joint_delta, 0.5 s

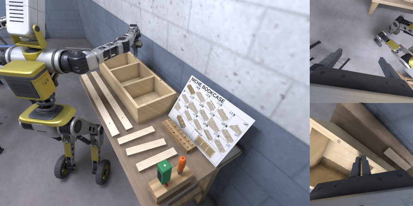R joints 90 35 -89 39 89 -91 4, 594 -376 169, 0 0 -100, 0 -100 0, 6. L joints 138 73 -121 124 110 -96 -7, 330 300 272, 0 0 -100, -82 -57 0, 110. Torso joints 359. Base. Camera -688 -719 810, 74 10 -66, 14 -99 1

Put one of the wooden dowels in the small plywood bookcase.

R494502501503499506500494 L500500500500500500501500 B500500500
